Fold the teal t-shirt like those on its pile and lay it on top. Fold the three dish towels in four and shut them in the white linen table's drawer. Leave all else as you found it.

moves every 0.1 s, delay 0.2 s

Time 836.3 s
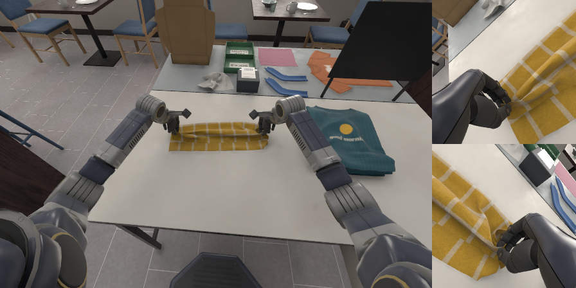C553 R550647378502599490490511599000t515544621i521556625m504557624r487553622l472555609e581608286 L455646378499599490493490401000t516456622i520442625m504443625r488447622l473445609e414607291 E505552

R501493499497500500500 L500492499496500501500
R500490498495500500500 L499490499495499500500
R500490497493500499500 L499490499494499500500
R501492496493500499500 L500493498493500501500
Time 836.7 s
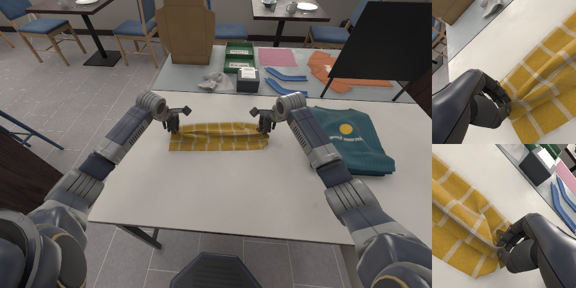C553 R550645378502599486490514599000t515544621i521556625m504557624r487553622l472555609e581607288 L455644378498599486493486401000t516456622i520442625m504443625r488447622l473445609e414606293 E505552

R501496494492500499500 L500497497492500501500
R501499492492500499500 L500499495492500501500
R501500490492500499500e500491507 L500499492492500500500
R501501490493500500500 L500500491493500500500
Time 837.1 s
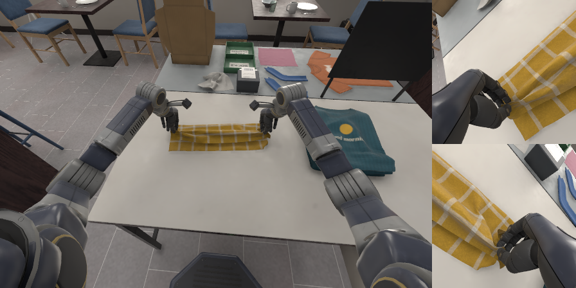C553 R551642376503597475490525596000t515544621i521556625m504557624r487553622l472555609e581603292 L455642377498597475494474404000t516456622i520442625m504443625r488447622l473445609e415602297 E505552

R501501492495500500500 L500500493495500501500
R501500495 L500500496
L499500498499500500500
hold
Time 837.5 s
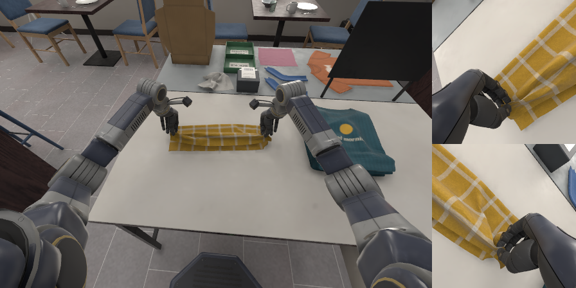C553 R551643372504594466490534594000t515544621i521556625m504557624r487553622l472555609e581601294 L455642374497594466494466406000t516456622i520442625m504443625r488447622l473445609e416600299 E505552

L500499499
hold
R500499499
hold
L500499499
hold
R500496502 L500496501501500500500
R500493506502500500500 L500493504502500500500e499494503
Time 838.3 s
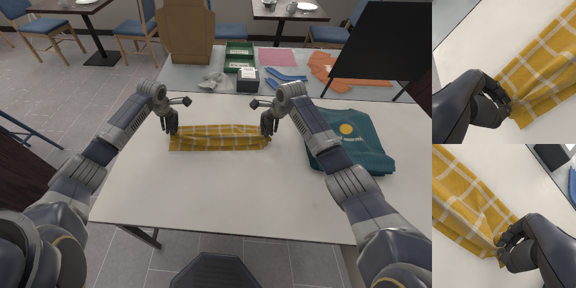C553 R551643372504594466490534594000t515544621i521556625m504557624r487553622l472555609e581601294 L455643374497594465494465406000t516456622i520442625m504443625r488447622l473445609e416600299 E505552

R499489509504500500500 L500490508504500500500e499492505
R499486512504500500500 L500488510504500500500
R499485514504500501500 L500487512505500499500
R499486515505500501500 L500487512505500499500
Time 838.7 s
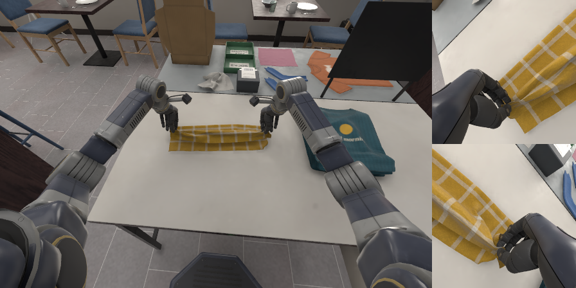C553 R551640376504595470490531595000t515544621i521556625m504557624r487553622l472555609e580599295 L455640377497595469494469405000t516456622i520442625m504443625r488447622l473445609e416598300 E505552

R500488516505500501500 L500489512505500500500
R499489516505500500500 L501490513505500500500
R499490516505500500500 L501491513505500500500
R499491518506500501500 L500493514505500500500
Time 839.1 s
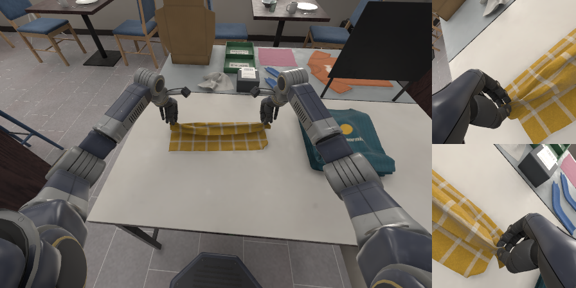C553 R551634383503597476490524596000t515544621i521556625m504557624r487553622l472555609e579595298 L455635383498597476494476403000t516456622i520442625m504443625r488447622l473445609e416596302 E505552

R499492520506500501500 L499494515505500499500
R499492522505500500500 L500494517505500499500
R500493523505500500500 L500494519505500500500
R499493524505500501500 L500494519506500500500
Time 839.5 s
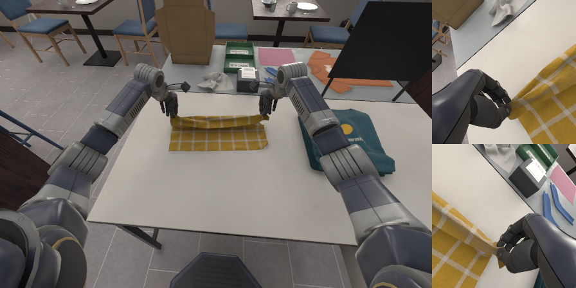C553 R550631393502599484489516598000t515544621i521556625m504557624r487553622l472555609e576591301 L454632390499599483494483402000t516456622i520442625m504443625r488447622l473445609e418594304 E505552

R499493524505500501500 L500494518506500500500
R499493522506500500500 L500495517505500500500
R500495518506500500500 L499496515505500499500
R500496515506500500500 L500497512506500499500
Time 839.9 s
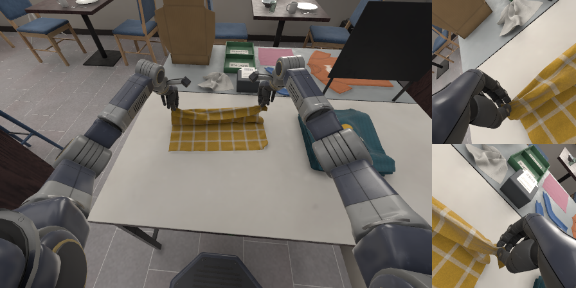C553 R549628404501600491489509599000t515544621i521556625m504557624r487553622l472555609e570583306 L454630399499600491494491401000t516456622i520442625m504443625r488447622l473445609e421591307 E505552

R500497510506500500500 L500497507506500500500
R500499504505500501500 L500500503505500500500e498500499
R501507496504500501500 L500507497504500500500
R501514491504500500500 L501513492504500500500
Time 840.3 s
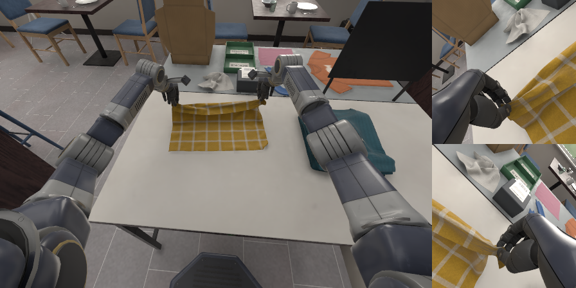C553 R549627411501600499489501599000t515544621i521556625m504557624r487553622l472555609e565579308 L454629405499600499493499400000t516456622i520442625m504443625r488447622l473445609e422591308 E505552

R501514486 L501513488
R501509483 L500508486500500500500
R501506479499500500500e514516489 L501505484
R501506477e515515488 L501504483499500500500
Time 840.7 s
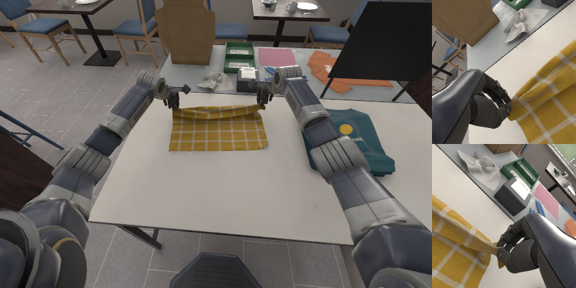C553 R549632407500600503489497599000t515544621i521556625m504557624r487553622l472555609e570588304 L454634402499600503493503400000t516456622i520442625m504443625r488447622l473445609e419595304 E505552

R501505476499500500500 L501504482498500500500
R501505476498500500500 L500503483
R501506477 L501504483499500500500
R501507479498500500500 L500505483498500500500
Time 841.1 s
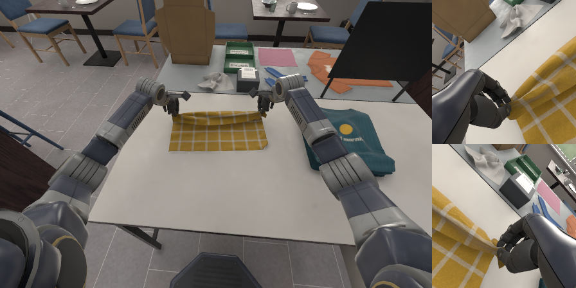C553 R550635398501600502489498599000t515544621i521556625m504557624r487553622l472555609e577596298 L455636395500600501493501400000t516456622i520442625m504443625r488447622l473445609e417599300 E505552

R501508480498500500500 L501507483497500500500
R500510480497500500500 L500508484497500500500
R500512481497500500500 L501510485497501500500
R501513484497500500500 L501511486497500500500
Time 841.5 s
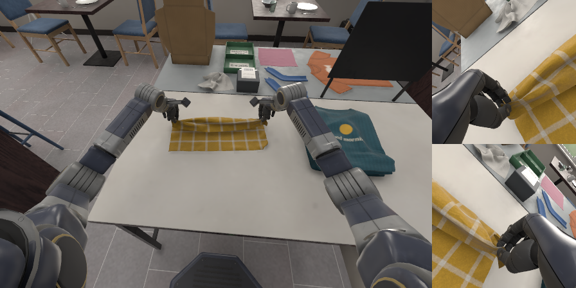C553 R550638390501600500489500599000t515544621i521556625m504557624r487553622l472555609e580602292 L455639389500600499494498400000t516456622i520442625m504443625r488447622l473445609e415603296 E505552

R501514487497500500500 L501513488497500500500e498504495
R500516489497500500500 L500515491
R500514492 L500513493499500500500
R500511495499500500500 L500510495
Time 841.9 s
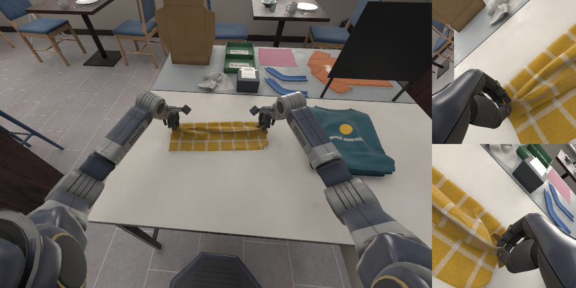C553 R550645383501600495489506599000t515544621i521556625m504557624r487553622l472555609e581607288 L455645382499600494493494400000t516456622i520442625m504443625r488447622l473445609e414606293 E505552

R500506497 L500505497499500501500
hold
L500499499500500500500
hold
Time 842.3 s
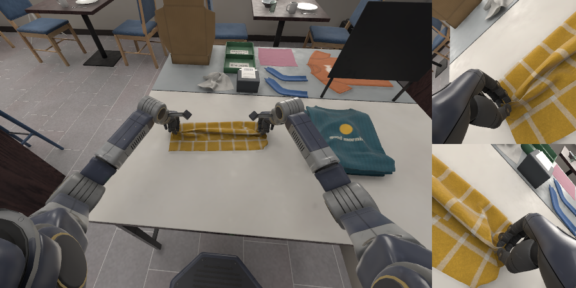C553 R550649381501600493489507599000t515544621i521556625m504557624r487553622l472555609e581609286 L455649381499600492493492401000t516456622i520442625m504443625r488447622l473445609e414608291 E505552

hold
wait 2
Ri499490497 L500500499501500500500t501487495
R500499498501500500500t501507498i499493498m501497499r500501500l500501500 Lt501492497i500508497m500503499r500499500l500499500
Rt500496501i500500499m501502500r500507500l500506500 L500499498501500500500t500504501i500501499m500498500r500494500l500494500
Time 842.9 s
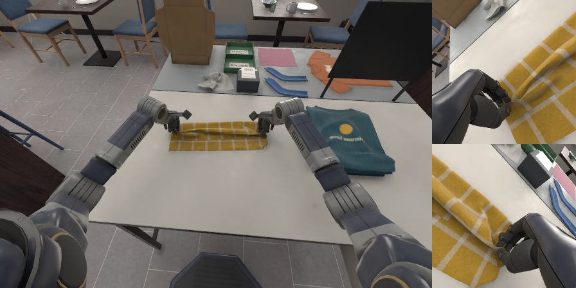C553 R550649381501600493489507599000t515544621i521556625m504557624r487553622l472555609e581609286 L455648381499600492493492401000t516456622i520442625m504443625r488447622l473445609e414608291 E505552

R501500498501500500500t500489502i500505500m500505501r500509500l501506500 Lt499511502i500497500m500496500r500491500
R501500498501500500500t500488503i501506501m500505501r500508500l500506500 L501499498501500500500t499512502m500496500l500494500
R500499498501500500500t500487502i500509501m500507501r500507500l500507500 Lt499513502i500493501m500494501r500493500l500493500
R500499499501500500500t500493501i500505500l500507500 L500499498501500500500t500507501i500496500
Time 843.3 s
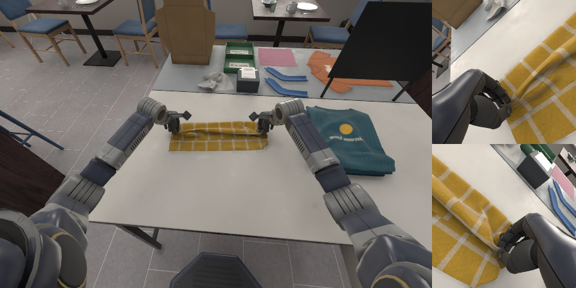C553 R550649381501600494489506599003t515540622i521557624m504558624r487558622l472559609e581610286 L455649381499600494493494400003t516460623i521442625m504441625r488442622l472440609e414608290 E505552

R500499499501500500500t500494500i500506500m500506500r500506500l500508500 L500499498502500500500t500507500i500494500m500494500r500494500l500493500
R500498499501500500500t500497500i500503500m500503500r500503500l500504500 L500499499t500503500i500497500m500497500r500497500l500496500
R501494499502500500500t500495500i500505500m500505500r500505500l500505500 L499495500501500500500t500505500i500495500m500495500r500495500l500494500
R502489500i500503500m500503500e505496501 L498489500501500500500m500497500l500497500
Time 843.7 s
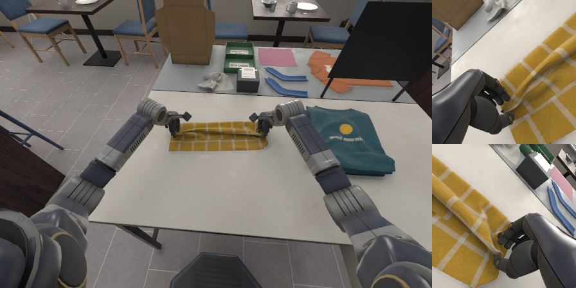C553 R550649381501600496489504599023t515528624i521565625m504566625r487566622l472568609e581610285 L455649380499600496493496400022t515472624i521435625m504435625r488434622l472433609e414609289 E505552

R504481501502500500500t500496500i500504500m500504500r500504500l500504500 L497480501502500500500t500504500i500496500m500496500r500496500l500496500
R505475503t500496500i500503500m500503500r500504500l500504500 L496474502502500500500t500503500i500497500m500497500r500497500l500497500
R503479505502500501500i500503500m500503500 L496479503502500500500t500503500i500497500m500497500r500497500l500496500
R502486507t500497500i500503500m500503500r500503500l500503500 L497486505t500503500i500497500m500497500r500497500l500497500
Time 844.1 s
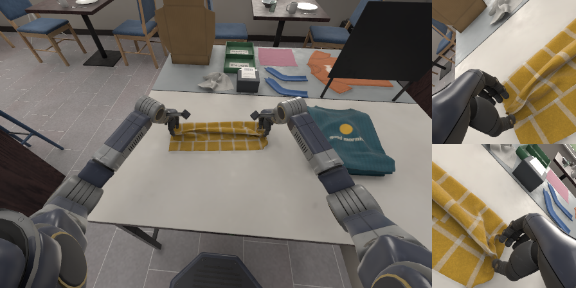C553 R551644381501600498489502599032t515523624i521570625m504570625r487571622l472573610e583609285 L454644381499600498493498400032t515476624i521430625m504430625r488429622l472428610e413608289 E505552

R501493512501501500500 L499493509501498500500t500503500i500497500r500497500
R499497517501502500500t500497500i500503500m500503500r500503500l500503500 L500497513501497500500t500503500i500497500m500497500r500497500l500498500
R498499520501502500500i500502500m500502500r500502500 L501498516501497500500e504489513
R498498522501502500500t500497500i500502500m500502500r500502500l500503500 L501499518t500503500i500498500m500497500r500498500l500497500
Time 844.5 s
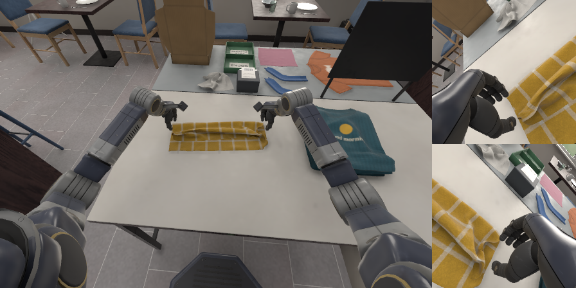C553 R552638385500600500490500599039t515520624i521574625m504574625r487575622l472576610e583606288 L453637384499600500495500400039t515480624i521426625m504426625r488426622l472424610e413606292 E505552

R498498522501502500500 L501499518501498500500
R498499521501502500500i500501500m500501500r500502500 L501499518501497500500i500498500r500498500
R499502519501502500500i500501500m500501500r500501500 L501501516501497500500i500499500r500499500
R499505517 L501505515501498500500
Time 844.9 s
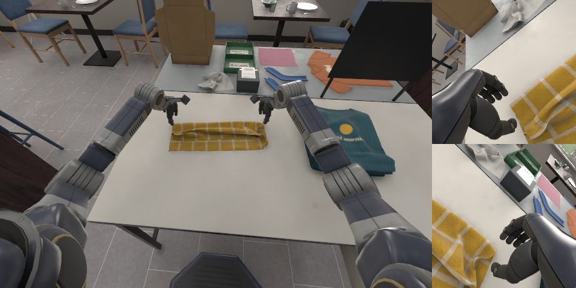C553 R551637394500600501493499600044t515517624i521576625m504576625r487577622l472579610e579600295 L453637391499600500497500400044t514482624i521424625m504423625r488423622l472421610e415601297 E505552

R498510515501501500500 L500510514501498500500
R498514514 L500514513500498500500
R499513510 L501513509
R500509506500501500500 L501510506501499500500
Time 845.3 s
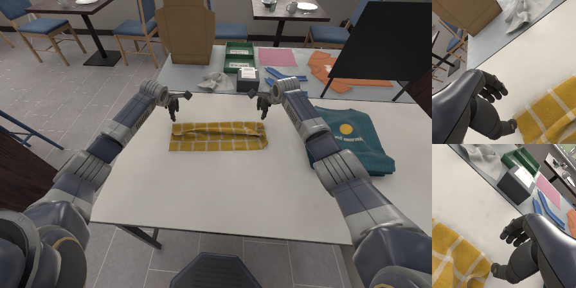C553 R550640403500600501495499600046t514517624i521577625m504577625r487578622l472580610e573594301 L453640399499600501502501400046t514483624i521423625m504423625r487422622l472420610e419599302 E505552

R500504502 L500505502
hold
R501499498
hold
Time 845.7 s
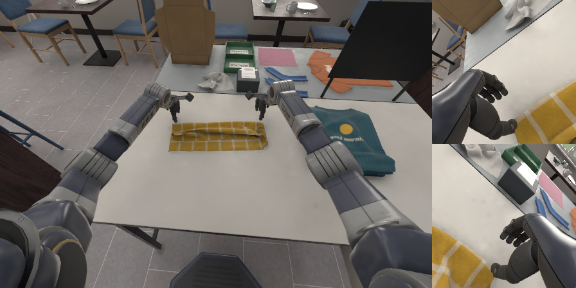C553 R550645407500600501496499600046t514517624i521577625m504577625r487578622l472580610e568591303 L453645403500600501503501400046t514483624i521423625m504423625r487422622l472420610e422599303 E505552

R501500497
R500501494 L501501496
R500502491t501501500m500499500r500499500l501499500 L501502493t501499500m500501500r500501500l500501500
R500505488i500499500 L501505490499500500500i500501500
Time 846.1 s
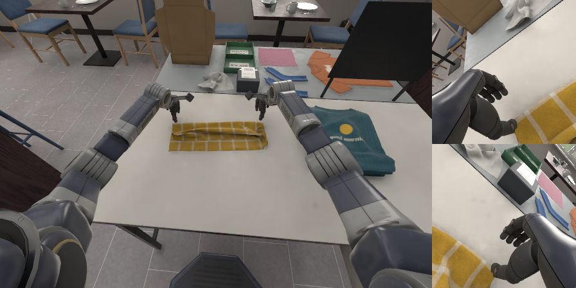C553 R550645407500600501496499600046t514517624i521577625m504577625r487578622l472580610e568591303 L453645403500600502504502400046t514483624i521423625m504423625r487422622l472420610e422599303 E505552

R500507487i500500501r500498500l500498500 L501507489i501500500r500502500l500502500
R500509489499500500500t500506500i500497500m500499500 L501508492t500494500i500503500m500502500
R500510493t500501500i500498500m500499500 L500510494t500499500i500501500m500501500
R500511496m500499500 L500512497t500494499i500504499m500502499
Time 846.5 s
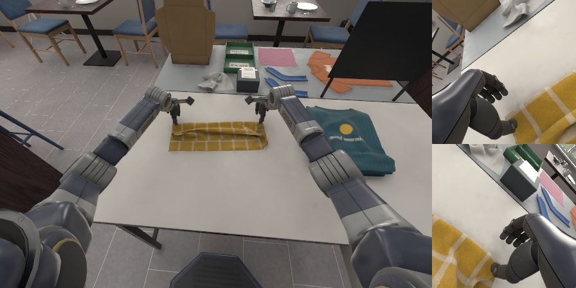C553 R550647403500600502496498600045t515517624i521577625m504577625r487577622l473579610e571596300 L454647399500600501504501400045t515483624i521423625m504423625r488423622l472421610e421601301 E505552

R500512497 L500512498t500502500i500501500m500501500
R500510498 L500510499
R500507499 L500507499i500499500
R500503499 L501503499i500499500m500499500
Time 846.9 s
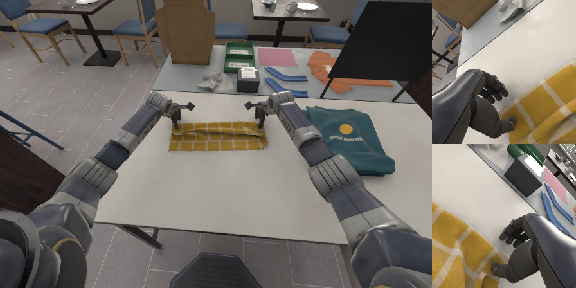C553 R550653401500600501496499600042t515519624i521575625m504575625r487576622l472578610e571599299 L454652398500600501504501400038t515478624i521426625m504425625r488424622l472422610e422604299 E505552

hold
L500502499
hold
Rt500501500
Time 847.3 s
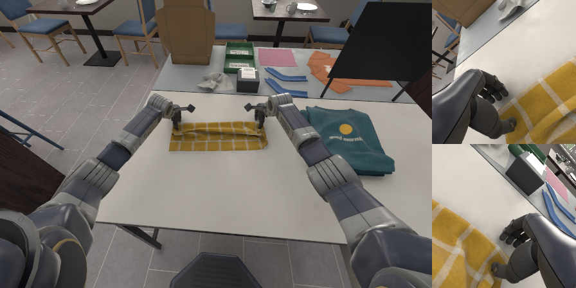C553 R550654402500600501496499600042t515518624i521575625m504575625r487576622l472578610e570599299 L454654399500600501503501400041t515480624i521425625m504425625r488424622l472422610e422604300 E505552

Ri500499500r500495500l500495500 Lt501499500m500501500r500506500l500505500
Rt501507499i500496499m500498499r500494500l500494500 Lt501493499i500504499m500502499
Rt500501500i500499500m500499500r500497500l500497500 Lt501498500i500501500m500501500r500503500l500503500
Rt501509499i500496499m500497499r500497500l500497500 Lt501491499i500504500m500502500r500502500l500502500
Rt500499500i500501500m500500501r500501500l501500500 Lt500502501i500499501m500500501r500499500l501500500
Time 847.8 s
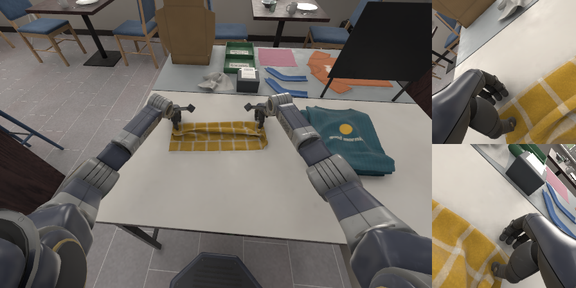C553 R550654402500600500496500600038t515520624i521573625m504574625r487571622l472573610e570598299 L454654399500600501503501400037t515478624i521427625m504426625r488429622l472427610e423604300 E505552

Rt500505500i500498500m500499500r500498500l501498500 Lt501496500i500502500m500501500r500502500l500502500
Rt500499501i500501501r500502500l500502500 Lt500502501i500501500m500502500r500499500l500499500
Rt500503500i500499500m500498500r500498500l500498500 Lt500497500i500503500r500503500l500503500
Rt500500501r500502500l500502500 Lt500502500i500501500r500498500l500498500
Ri500499500 Lt500503500
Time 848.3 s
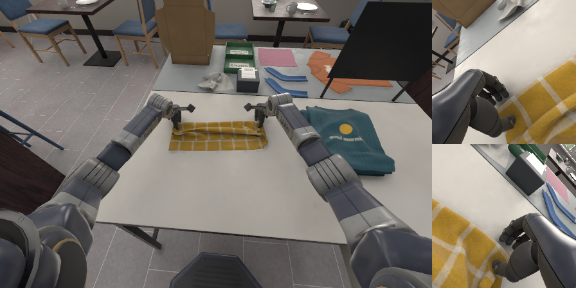C553 R550654402500600501496499600035t515523624i521572625m504573625r487570622l473572610e570598299 L454654399500600501503501400034t515476624i521428625m504426625r488430622l472428610e422604300 E505552

Rr500497500l500498500 Lt501500500i500501500r500503500l500503500
Rt501508499i500496500m500498500r500495500l500495500 Lt501494499i500503499m500502499r500505500l500505500
Rt500503499i500499500m500499500r500496500l500497500 Lt500500501i500501500m500501500r500503500l500503500
Rt500501500i500499500m500498500r500502500l500501500 Lt501492499i500504500m500503500r500502500l500502500
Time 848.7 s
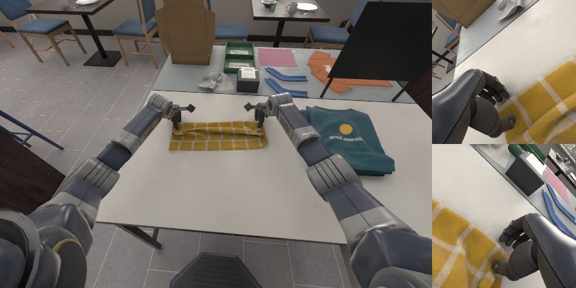C553 R550654402500600501496499600034t515523625i521571625m504572625r487572622l473573610e570598299 L454654399500600501503501400032t515476624i521430625m504428625r488429622l472427610e423604300 E505552

Rt499500500m500499500r500498500l500498500 Lt500502501i500498501m500500501r500499500l500500499
Rt500506499i500496499m500498499r500497500 Lt500495499i500502500m500501500r500502500l500502500
Rt500501500i500499500m500499500r500497500 Lt500502501i500500501m500502500r500499500l500498500
Rt501508498i500496499m500497499r500498500l500498499 Lt500497500i500503500m500502500r500504500l500503500
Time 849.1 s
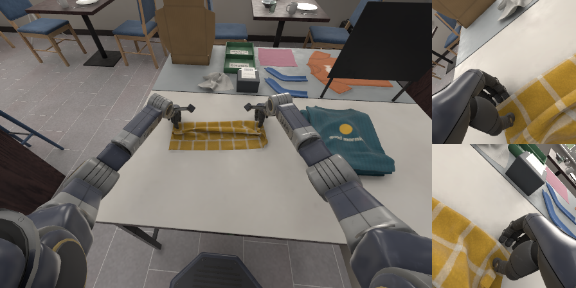C553 R550654402500600501496499600029t515526624i521569625m504570625r487568622l472570610e570598299 L454654399500600501503501400025t515472624i521433625m504431625r488433622l472432609e422604300 E505552

Rt500498501i500501501m500500501r501500500l500500499 Lt500501501r500500499l501500500
Rt500504500i500499500m500499500r500499500l500499500 Lt500498500i500504499m500501500r500505500l500505500
Rt501510498i500495499m500498500r500499500 Lt501493498i500506498m500503499l500504500
Rt502519494i500489497m500494498r500498500l500498500 Lt501490497i500506498
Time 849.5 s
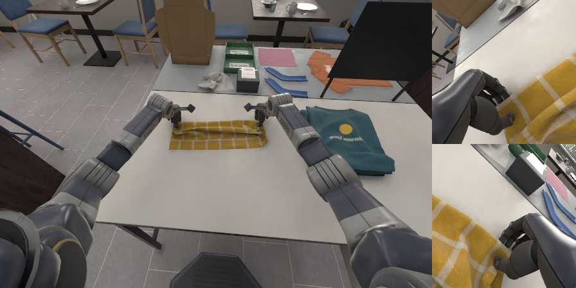C553 R550654402500600501496499600022t515530623i521566625m504568625r487565622l472567609e570599299 L454654399500600501503501400024t515471624i521433626m504432625r488435622l472433609e422604300 E505552

Rr500498500l500497500 Lt501487496i500507498m500504499r500502500
Rt501512496i500493498m500495499r500497500l500497500 Lt501485495i499507498m500504499
Rt500505499l500497500 Li499507498l500501500
Rt500503500i499496500r500498500 Lt501492498i500506499m500503499r500502500l500502500
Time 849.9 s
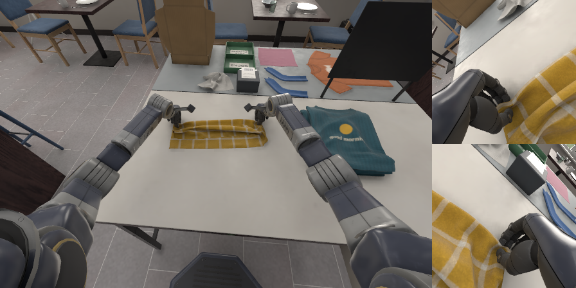C553 R550655402500600500496500600002t517544620i521559623m504564624r488563622l472565609e570599299 L454654398500600501503501400012t516464622i521439624m504435625r488439622l472437609e422604300 E505552

Rt499500500i499497500r500498500l500498500 Lt501498500i500504500m500501500l500502500
Rt499497501i500498500m500499500r500497500l500498500 Lt500501501i500503500r500502500l500503500
Rt499496502i500499500l500498500 Lt500503502i500502500m500500501r500502500
Rt499494502i500500501 Lt500504502i500501500r500502500l500502500
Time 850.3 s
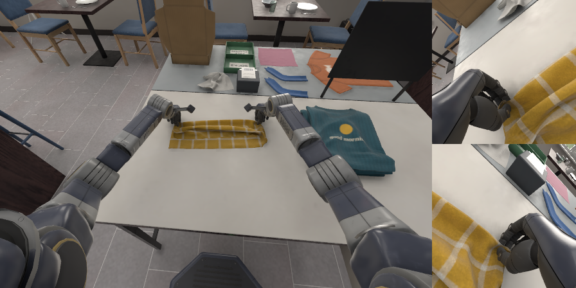C553 R550654402500600501496499600002t517544620i521559624m504562624r488560622l472562609e570599299 L454654398500600501503501400001t516457620i521442624m504439624r488441622l472438609e422604299 E505552

Rt499494503i500501501m500500501 Lt500505502r500502500l501502500
Rt499494502r500499500l500499500 Lr500502500
Lt500505502i500499501
Rm500499500r500498500l500498500 Ll500501500
